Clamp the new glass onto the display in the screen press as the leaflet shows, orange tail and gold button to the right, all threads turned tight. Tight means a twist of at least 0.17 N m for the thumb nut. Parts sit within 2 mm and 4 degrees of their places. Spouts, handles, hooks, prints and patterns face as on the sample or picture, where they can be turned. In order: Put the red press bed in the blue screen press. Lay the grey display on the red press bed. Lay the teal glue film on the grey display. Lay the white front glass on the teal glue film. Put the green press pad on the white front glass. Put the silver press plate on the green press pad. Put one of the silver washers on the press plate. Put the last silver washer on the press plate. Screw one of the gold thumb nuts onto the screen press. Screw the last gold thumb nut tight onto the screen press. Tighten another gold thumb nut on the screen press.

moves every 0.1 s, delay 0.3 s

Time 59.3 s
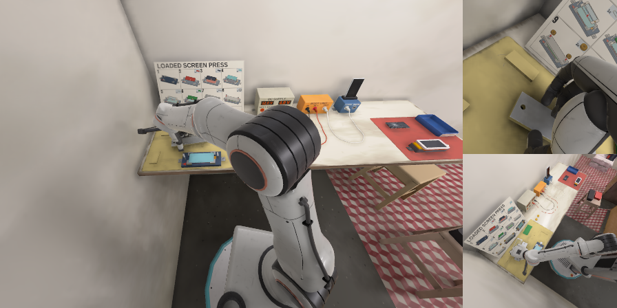C551 R432644383500600500481500598027t523532655i523600657m509561605r486557594l470556584e509539282

R497499498500513500500t501511498i501491497r500500496l501501496
R497500498500516500500t502511495i502490496m500500495r500500496l501501496
R496500498500517500500m500500496r500500496l501501496
R496500498500517499500m500500496r500501496
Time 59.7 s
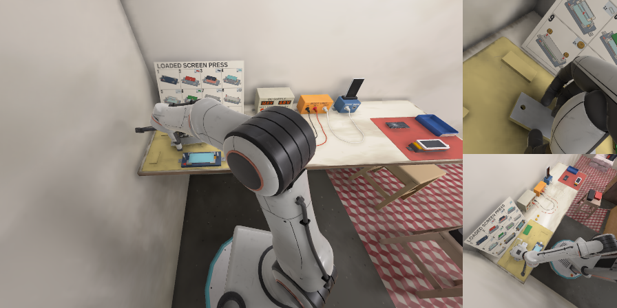C551 R431644383500600500488500599026t523533657i523599657m509562602r486557591l470556582e507540282

R496500498500515499500t501509496m500500496r500501496l500501497
R497499499500512500500m500500496r499501496l500501497
R499499499500508500500m500500496r499501496l500501497
R499499499500505500500m500501496r499501497l500501497
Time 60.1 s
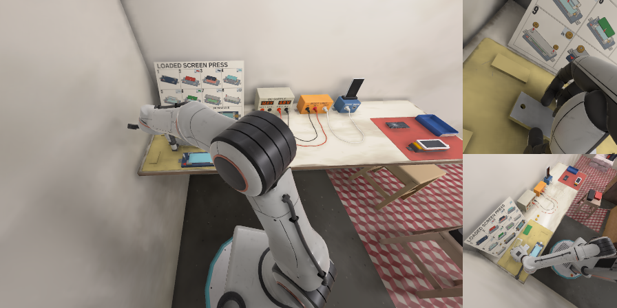C551 R430644383499600500511500599025t523534655i524599656m509562597r486557587l470557578e502543284

hold
Rt501510497m500502498r500502498l500501498
hold
hold
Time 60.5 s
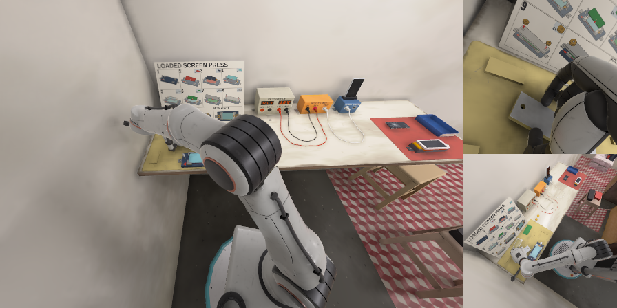C551 R428644382500600500527500596025t523534655i524599656m509562592r486558582l469558574e498545285

R501499499500503500500
R501499499500506500500
hold
hold
hold
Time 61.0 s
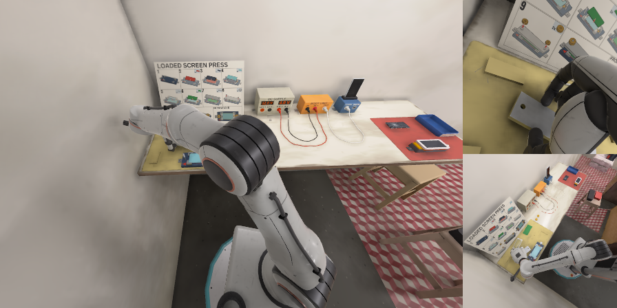C551 R428644382500600500529500596026t524534655i524599656m509564590r486560580l469559572e498546285

Rt500505499i500495499
Rt499500500i500499500
Rt500499500i500501500
Rt500498500i500502500
Rt500498500i500503501
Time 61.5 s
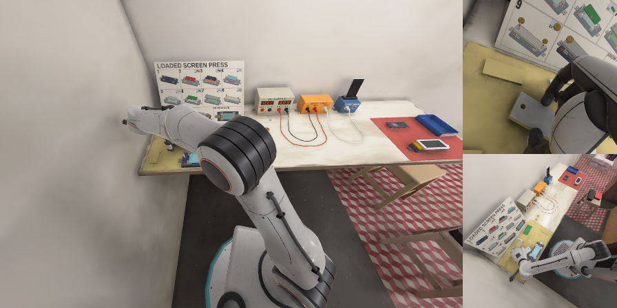C551 R428644382500600500533500595026t523534655i524599656m509564590r486560580l469559572e497546285

Rt500498502i500503503
hold
Ri499500501m500498506r500497504l500499502
Rm500498510r500498509l501497508
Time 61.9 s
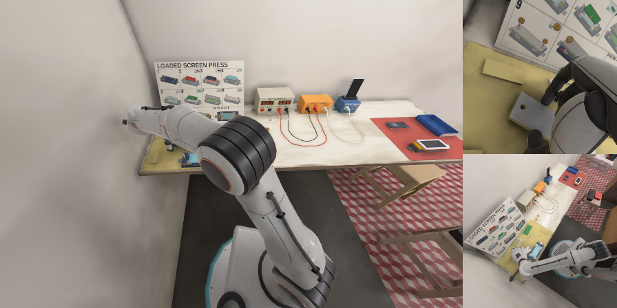C551 R428644382500600500533500595030t523531655i524601657m509564590r486560580l469559572e497546285

R501498500m500498511r500500507l501498505
R501496500m500500509r500499504l501498508
R501493499m500500506r500500503l501499506
R501489499t499501500
R501484500r500500503
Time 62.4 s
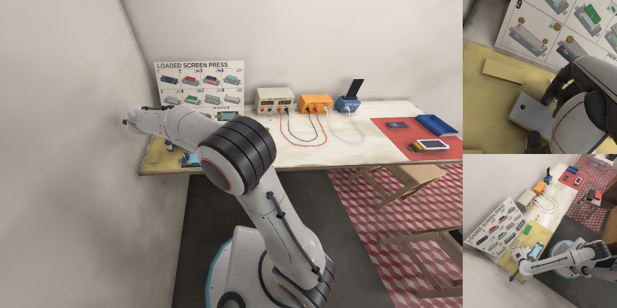C551 R428644382500600500533500595031t523530657i523602659m509562597r486558586l469557577e497546285

R505484503500498500500r500500503l500500501
R512487508500493500500m500500501r500500503
R517491514500488500500
R520496518500485500500r500500501
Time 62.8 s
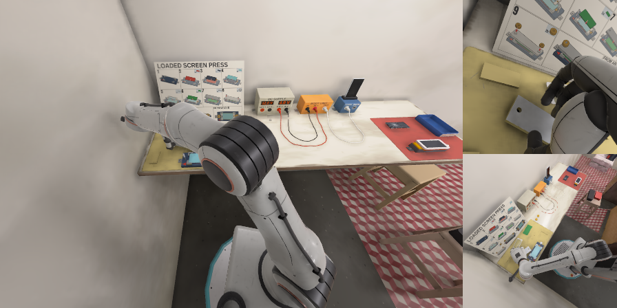C551 R428639383500600500533500595030t523531657i523602659m509561605r486558590l470556584e498545285

R522498519500484500500
R523499519500485500500
R523498520501485500500
R523499520501484501500
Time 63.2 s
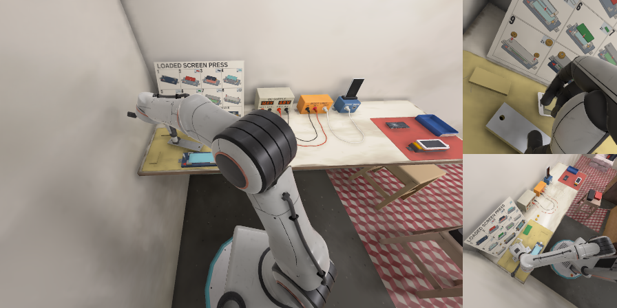C551 R434636387500600500520500598030t522531657i523602659m509561606r486558593l470556584e504542285

R522499518501485501500
R518500514500488501500
R512503510500492500500
R508506506501496500500
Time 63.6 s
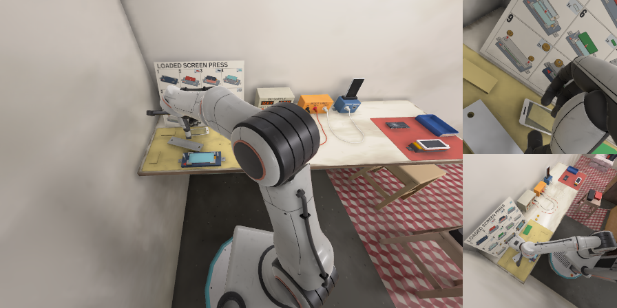C551 R444636397501600500492500600029t522531657i523602659m509561606r486558593l470556584e511540286

R504506502501498501500
R502503500
R501499499500500500500
hold
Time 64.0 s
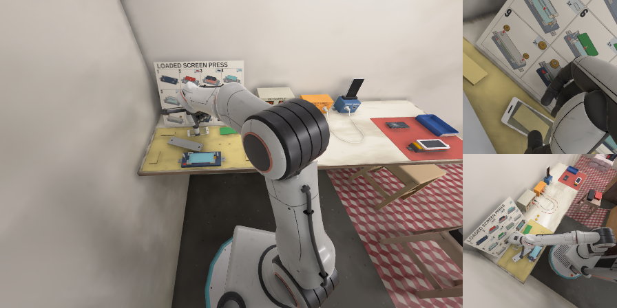C551 R450638402501600500479500598029t522531657i523602659m509561606r486558593l470556584e514540288

hold
R501504498
R501508498
R501508499
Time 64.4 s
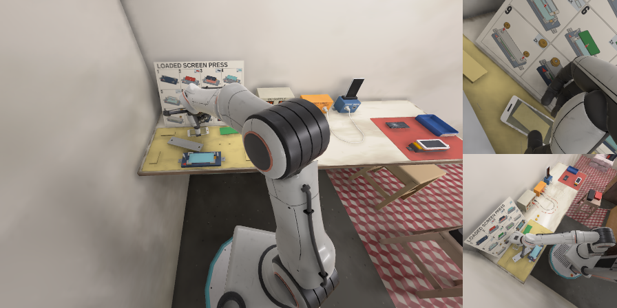C551 R450638402500600500478500598029t522531657i523602659m509561606r486558593l470556584e514540288

R501506500
R501506499
R501505499
R500503499
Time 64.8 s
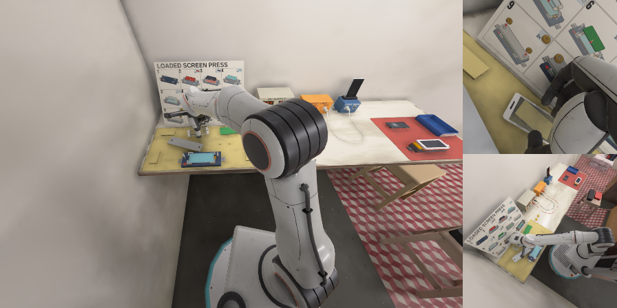C551 R450641402500600500478500598029t522531657i523602659m509561606r486558593l470556584e514540289

hold
R501499499i500501500
hold
Rt501503498i500498498
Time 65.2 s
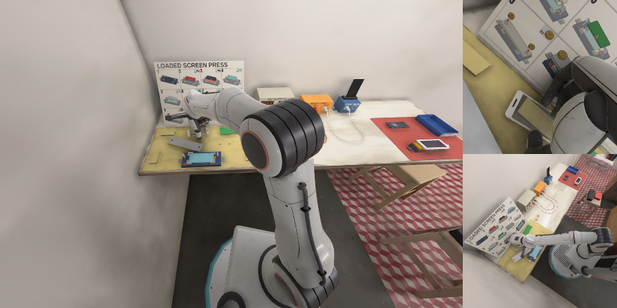C551 R450644402500600500478500598029t522531657i523602659m509561606r486558593l470556584e513541290

R501499499t502505498i501496498
R501500498t501504498i501496498
Rt500498501i500501500
R501500498t499501500i500499499m500500498r500500499l501500499
Ri500498500m500499495r500500496l501500496
Rt500503498i500497499
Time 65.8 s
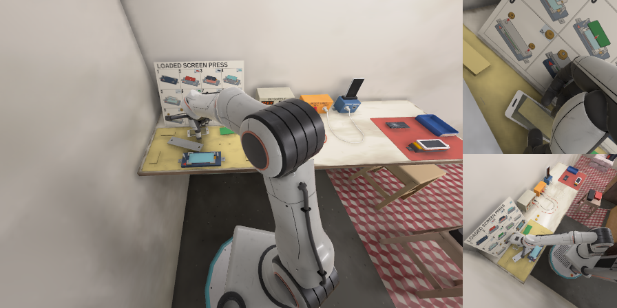C551 R450644402500600500478500598026t523533656i523600657m509561606r486558593l470556584e514541290

Rm500500495r500500496l501500496
Rm500500495r500500496l500501496
R500498499t501504499i501496499r500500496
R500494499m500501496r499501497
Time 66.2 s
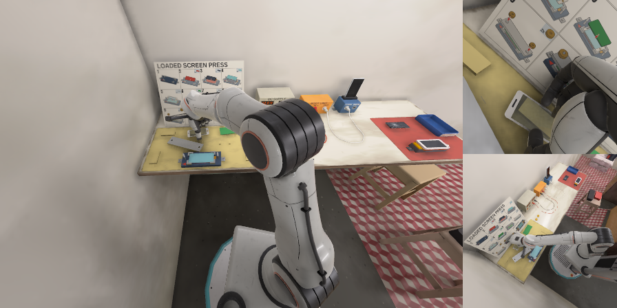C551 R450644402500600500478500598025t523533655i523599657m509561601r486557590l470556581e514541290

R501489498r499502498l500501498
R502478497500501500500
R502470494499502500500
R505466481498503499500
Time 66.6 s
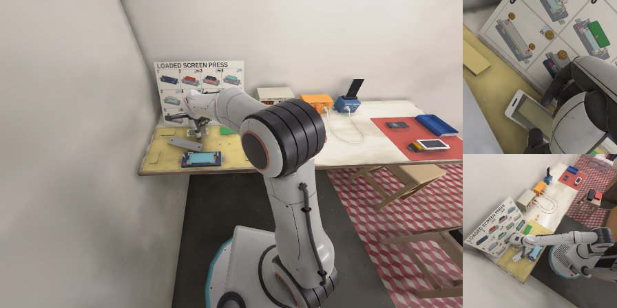C551 R450643402500600500478500598025t524533655i524599657m509562596r486558585l470557577e514541289

R509468467498503499500
R512478456498504499500
R513491450498504498500
R514498448497504498500
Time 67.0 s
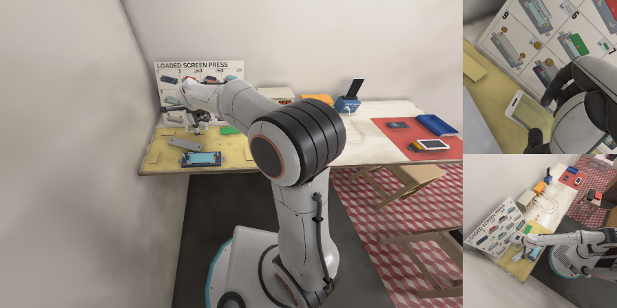C551 R452631396501600499482502598026t524534655i524599657m509562595r486559584l469558576e516537284

R514500447497504498500
R514504449497504498500
R513510452496504498500
R509518466
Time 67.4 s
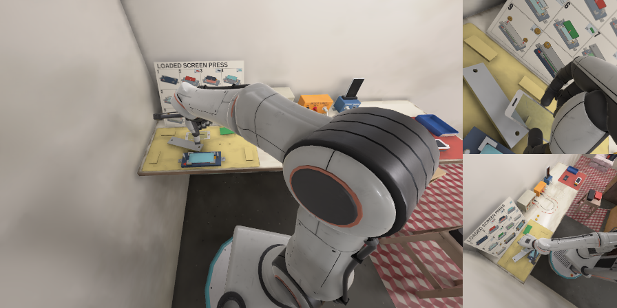C551 R456627378502600497487503599026t524534655i524599657m509562595r486559584l469558576e525531269

R505523479497502499500
R503522490
R502515496
R501508499
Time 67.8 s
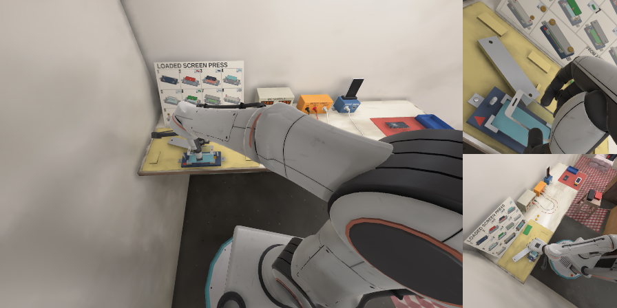C551 R461632358503600494493506600026t524533655i524599657m509562595r486559584l469558576e532528258

hold
hold
hold
R500501500499500498500
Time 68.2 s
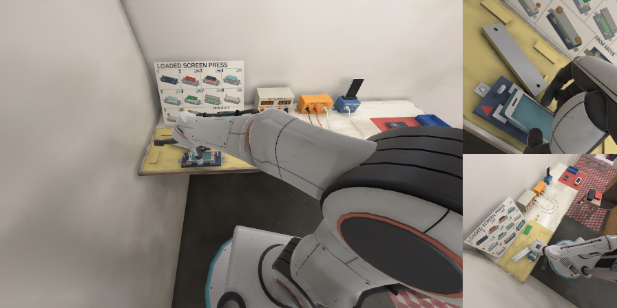C551 R462638356504600492494508599026t524534655i524599657m509562595r486559584l469558576e531528259

R498504500499499496500
R498505500
R500503500
R501500500
R499500499
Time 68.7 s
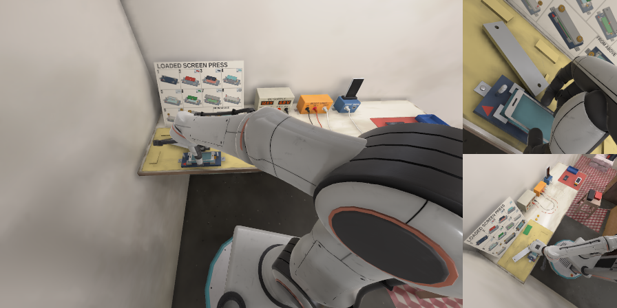C551 R461639356507599491493509599026t524534655i524599657m509562595r486559584l469558576e529529261

R499500499500500502500
R501500500500500504500
R502499501
R502500501
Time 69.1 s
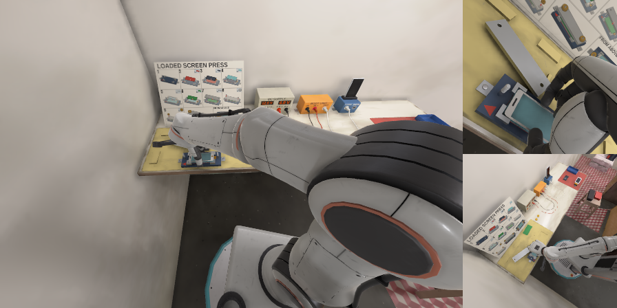C551 R461640356508599491493509599026t524534655i524599657m509562595r486559584l469558576e528529261

R501501500504500500500
R501501498508500500500
R501500498506500501500
hold
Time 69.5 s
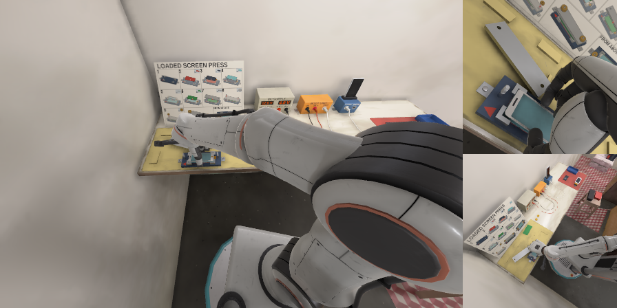C551 R461640356504600491493509599026t524533655i524599657m509562595r486559584l469558576e529529261

R501500500
hold
Rr500500499
R501498500t500503500i500498500m500500502r500500502l501499502
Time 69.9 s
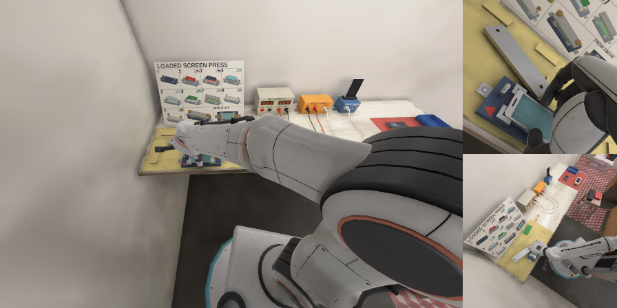C551 R461641356503600499493502600026t524533655i524599657m509562595r486559584l469558576e530528259

R501497500t499500501i499501501m500500507r500501504l501498504
R501497499t499497502i499503502m500500509r500499506l501497505
R501497499i499504502m500500508r500500505l501498504
R501495499t500497501l500500502
R501491500i500501500r500500503l500500502
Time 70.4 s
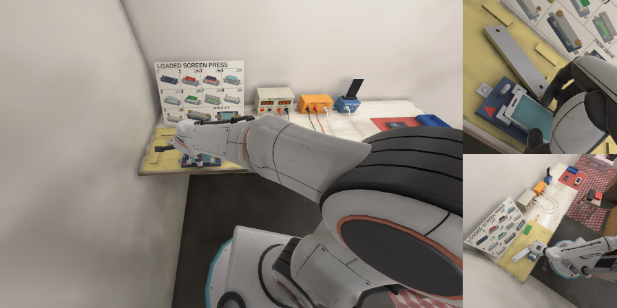C551 R461641357503600498493502600025t523533655i524599657m509562596r486559585l469557577e530528259

R501483500l500500502
R501477499r500499502l501500502
R500476499
R500480500r500499501
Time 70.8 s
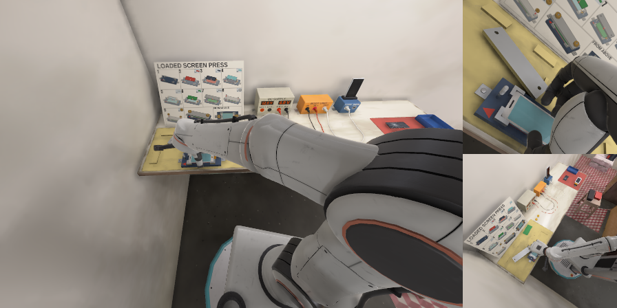C551 R461638356503600499493502600030t523530657i523603659m509562605r486559591l469555582e531528258

R501488500
hold
hold
hold
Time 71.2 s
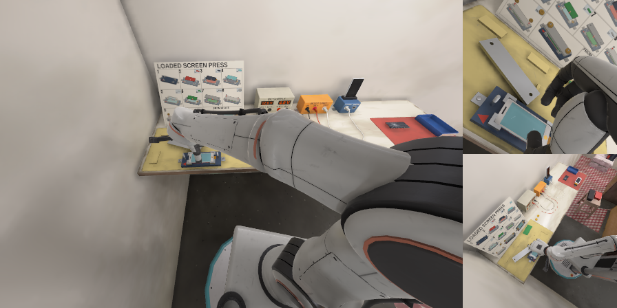C551 R461629356503600499493502600031t523530657i523602659m509562605r486558593l470555584e534528255

hold
R503493503t499498505i499503505
R507487508t497494513i498508515
R514487517501499500500t499492517i499510518
R520492527t501492513
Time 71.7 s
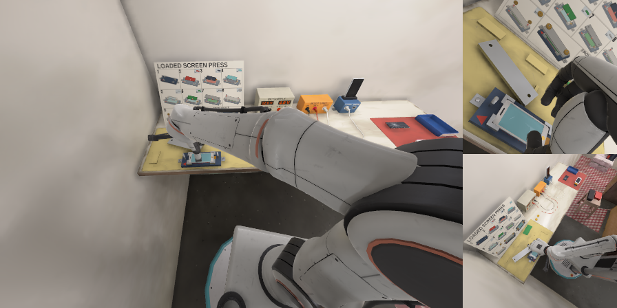C551 R461628356503600498493502600031t523530657i523602659m509562605r486557594l470555584e534528255

R525496534500499501500t503497506i501503504
R528498537500499501500t502499502i500501501
R529499538501498501500
R529499539502498501500t499498500
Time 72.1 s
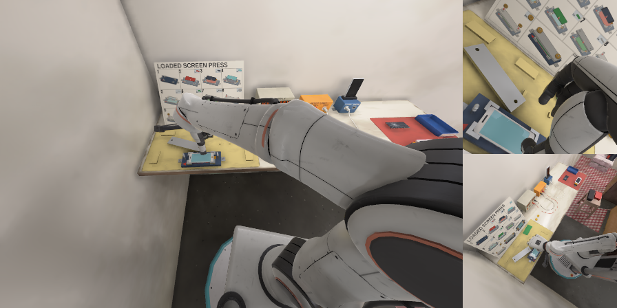C551 R466624364504600499492501600045t522521674i521613677m509562605r486557594l470555584e534528256

R529499539t498498500
R529500539502499501500
R529504538502498501500
R528508535
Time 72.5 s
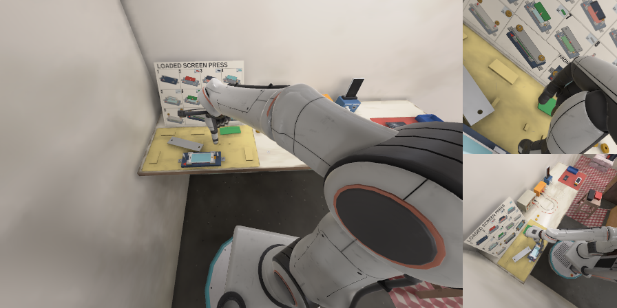C551 R478624381502600499489502599047t523520676i521615678m509562605r486557594l470555584e532528262

R520515526501499500500
R513521516501499500500
R506520507
R502515501
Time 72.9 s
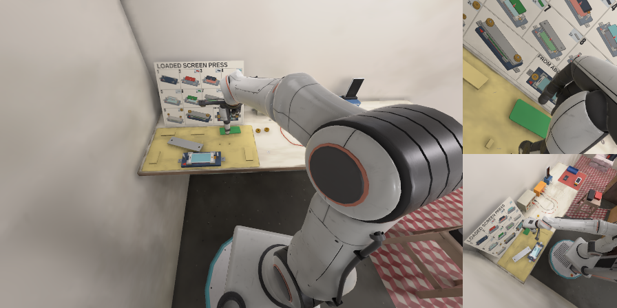C551 R490625398500600499486501599048t522519676i521615678m509562605r486557594l470555584e531531272

R500508498
hold
hold
hold
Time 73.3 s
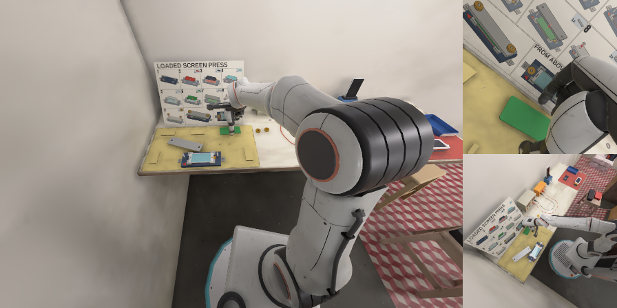C551 R494634403500600500486500599048t522519676i521615678m509562605r486557594l470555584e530532278

hold
R502503501501499501500
R502507502
R502509501500499500500
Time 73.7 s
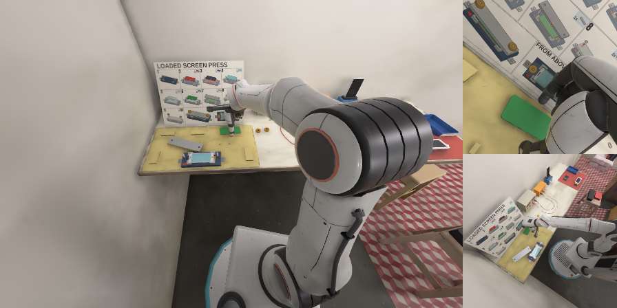C551 R493635402501600500486500599048t522519676i521615678m509562605r486557594l470555584e530532278

R501507499
R501505498
R501503497
R501501495
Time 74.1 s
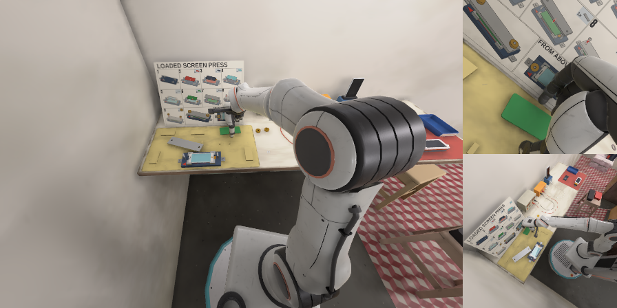C551 R494638403500600501484499599048t522519676i521615678m509562605r486557594l470555584e530533279

R501499494
R501498495
hold
R501496499
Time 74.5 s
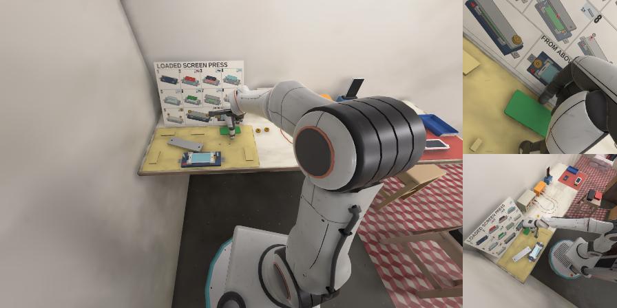C551 R494639402500600501484499599048t522519676i521615678m509562605r486557594l470555584e530533279

R501493501
R501494501
hold
hold
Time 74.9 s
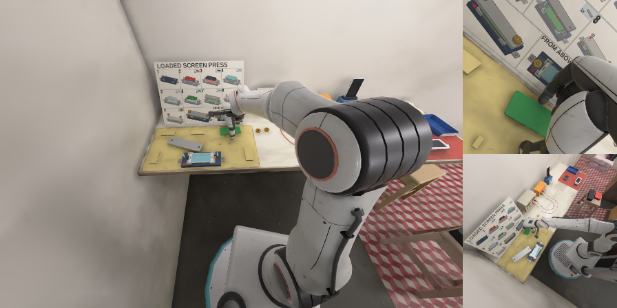C551 R494639401500600501484499599048t522519676i521615678m509562605r486557594l470555584e530532278

R499500501t500504496i500494493
R498502502t500509488i501489483
R497503503t501512481i501490483
R497502503t501512495i500497505m500500499r500500499l500501499
Rt501505500i501495502m500500501r499500500l500501501
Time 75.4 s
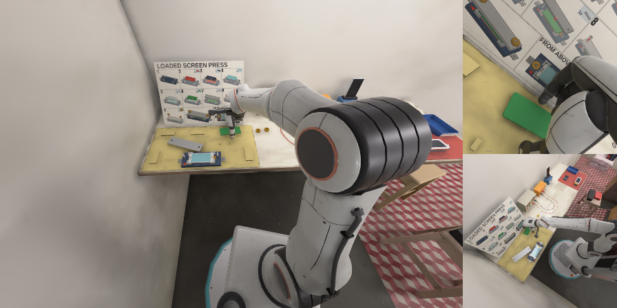C551 R494638402500600501484499599046t522520676i521612677m509562605r486557594l470555584e530533279

Rt501504494i502493492r500500501
R501499499500500501500t500497490i500501488m500500501r500500501
Rt500496492i500504493
Rt501496498
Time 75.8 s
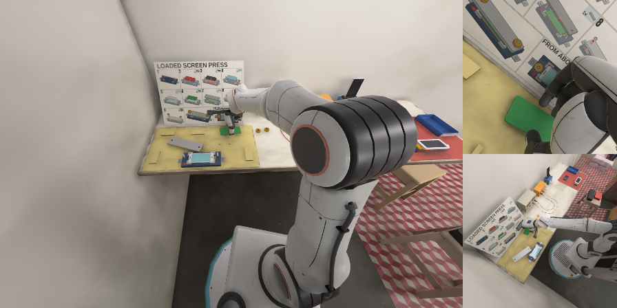C551 R492639403500600500484500599027t523534666i522603671m509562605r486557593l470556584e530533280

hold
Rt499500500
Rt499500500
hold
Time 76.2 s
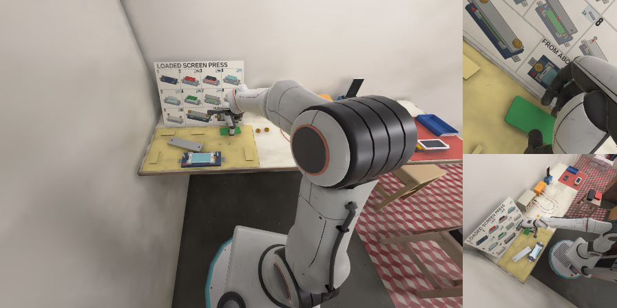C551 R492639404499600500484500599029t523531656i523602658m509562606r486557594l470556585e530533281

hold
R501503500503498500500
R501507502505497501500
R502509501506498501500
R501507499505500501500
